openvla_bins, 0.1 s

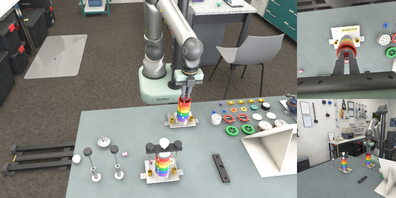R 165 -19 930, 0 74 67, 100 -7 7, 10. Camera 789, 0 -75 -66

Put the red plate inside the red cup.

128 133 133 128 128 128 18
